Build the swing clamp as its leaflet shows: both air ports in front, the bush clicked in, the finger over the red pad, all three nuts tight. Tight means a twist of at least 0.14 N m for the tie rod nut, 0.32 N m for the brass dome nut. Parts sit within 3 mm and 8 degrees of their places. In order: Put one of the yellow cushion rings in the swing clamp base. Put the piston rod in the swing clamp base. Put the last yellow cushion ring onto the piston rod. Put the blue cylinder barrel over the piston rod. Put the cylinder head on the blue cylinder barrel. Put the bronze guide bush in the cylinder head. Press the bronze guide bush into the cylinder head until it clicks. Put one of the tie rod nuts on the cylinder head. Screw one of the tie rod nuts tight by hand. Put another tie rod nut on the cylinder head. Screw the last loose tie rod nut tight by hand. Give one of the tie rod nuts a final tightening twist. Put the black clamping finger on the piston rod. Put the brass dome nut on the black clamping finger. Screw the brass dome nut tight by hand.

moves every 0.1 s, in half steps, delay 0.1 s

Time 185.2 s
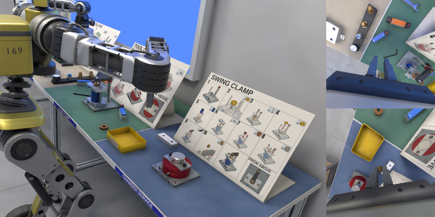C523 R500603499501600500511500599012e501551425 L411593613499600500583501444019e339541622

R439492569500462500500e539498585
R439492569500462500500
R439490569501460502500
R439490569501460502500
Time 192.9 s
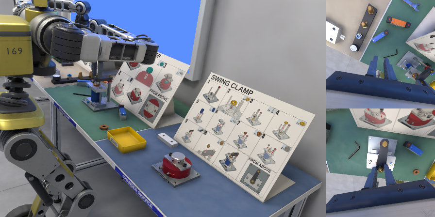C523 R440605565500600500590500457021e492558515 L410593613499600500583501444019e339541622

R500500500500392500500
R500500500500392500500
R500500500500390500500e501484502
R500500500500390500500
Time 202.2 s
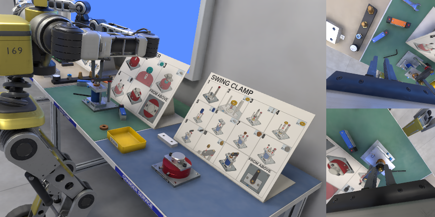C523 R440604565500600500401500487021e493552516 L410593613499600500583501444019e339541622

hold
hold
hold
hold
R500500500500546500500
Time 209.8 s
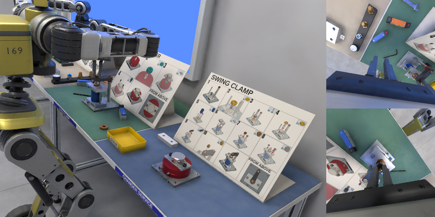C523 R440605565499600500401500488012e493552515 L410593613499600500583501444019e339541622

R500500500500594500500
R500500500499610498500
R500500500499612498500e500500500
R500500500500612500500
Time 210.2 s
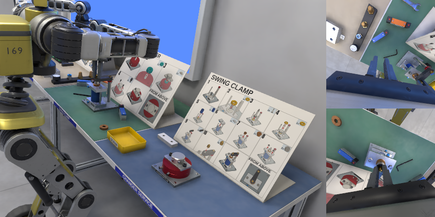C523 R440605565500600500408500540012e493553515 L410593613499600500583501444019e339541622

R500500500500612500500
R500500500500612500500
R500500500500612500500e502502499
R502500499500614500500
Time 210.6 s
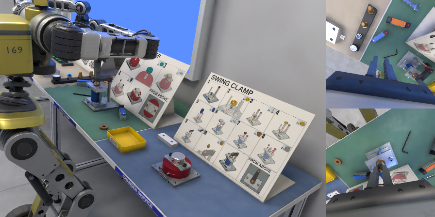C523 R440605565500600501468500595012e493554515 L410593613499600500583500444019e339541622

R502500499498614501500
R502500499498612501500
R502500499500612500500
R502500499500612500500e500502500
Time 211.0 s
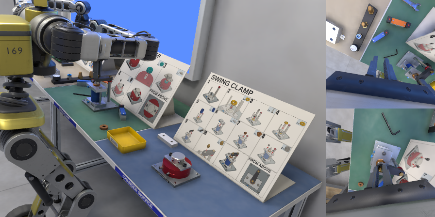C523 R440605565500600500548500587012e493555515 L410593613499600500583500444019e339541622

R502500499498612501500
R502500499498614501500
R502500499500614500500
R500500497500612500500
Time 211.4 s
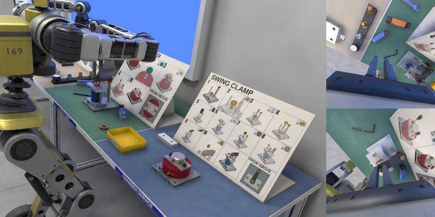C523 R440605565500600500597500523012e493556515 L410593613499600500583500444019e339541622

R500500497500604500500
R500500497498568501500
Re500496500
R500500500500506500500
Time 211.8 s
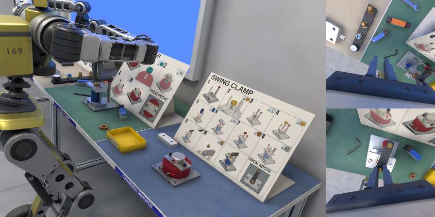C523 R440605565500600500590500456013e492558515 L410593613499600500583500444019e339541622

hold
hold
R501500502500464500500
R501500502500434500500
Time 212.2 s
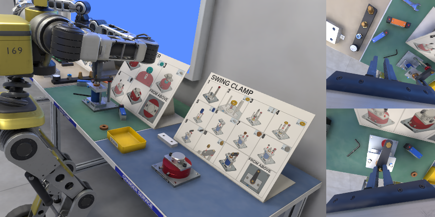C523 R440605565500600500589500455013e492557515 L410593613499600500583501444019e339541622

R500500500500448500500
R502500499500478500500
hold
hold
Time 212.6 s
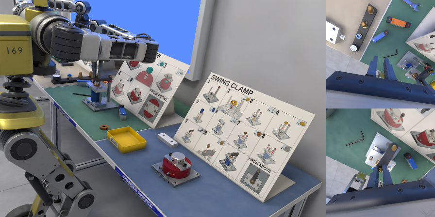C523 R440605565500600500599500486012e492557515 L410593613499600500583501444019e339541622

R500500500
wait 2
R500500500500500500510
R500500500500500500509
hold
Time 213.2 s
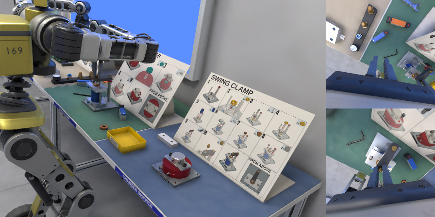C523 R440605565500600500599500487022e492557515 L410593613499600500583500444019e339541622

hold
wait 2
R502478499
R505454494
R518440477
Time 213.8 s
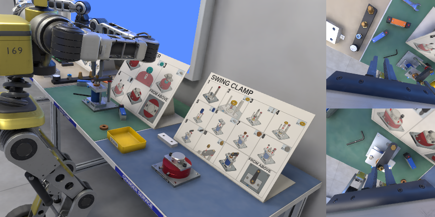C523 R440602565500600500599500487021e493556515 L410593613499600500583501444019e339541622

R532438459e534450465
R547450442e543446444
R554464431e547464429
R559472428
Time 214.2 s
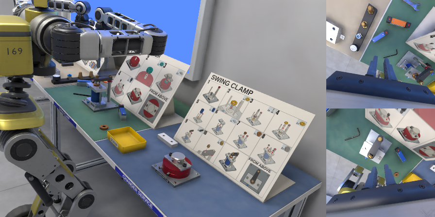C523 R448590555500600501599500487021e499547508 L410593613499600500583500444019e339541622

R557474429e539478417
R547478439497500500500e531468423
R534484455e517474446
R518492477
